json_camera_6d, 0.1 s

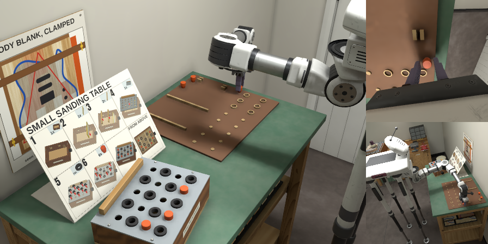R 234 -150 1749, -1 82 57, 39 -52 76, 33. Base. Camera 1758, 0 -82 -57
{"arm": {"position": [0.234, -0.150, 1.749], "rotation": [-0.920, -0.228, 0.320, 0.393, -0.522, 0.757], "gripper": 0.033}, "base": [0.000, 0.000, 0.000]}

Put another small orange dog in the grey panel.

{"arm": {"position": [0.235, -0.149, 1.750], "rotation": [-0.920, -0.229, 0.319, 0.393, -0.523, 0.757], "gripper": 0.000}, "base": [0.000, 0.000, 0.000]}
